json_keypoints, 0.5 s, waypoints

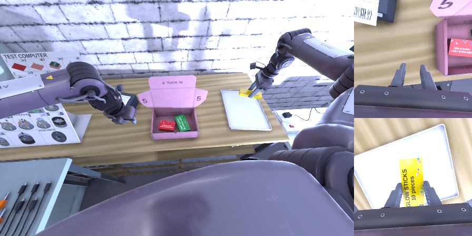R 473 -592 117, 7 11 -99, 83 -55 0, 44. L 479 95 132, 19 -9 -98, -42 -91 0, 30. Base. Head -18 56. Camera 123 -25 608, 53 -17 -83, -31 -95 0
{"right": {"points": [464.3, -605.6, 235.5, 446.6, -574.7, 116.5, 499.8, -609.9, 116.6]}, "left": {"points": [456.5, 105.9, 249.8, 468.5, 72.9, 132.4, 489.4, 118.0, 132.4]}, "base": [0.0, 0.0, 0.000], "head": [-0.314, 0.977]}

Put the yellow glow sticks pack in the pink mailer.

{"right": {"points": [389.8, -431.6, 241.2, 373.7, -401.1, 122.5, 423.2, -433.5, 122.2]}, "left": {"points": [457.2, 106.2, 249.4, 469.2, 73.2, 132.0, 490.1, 118.2, 132.0]}, "base": [0.1, 0.1, 0.000]}
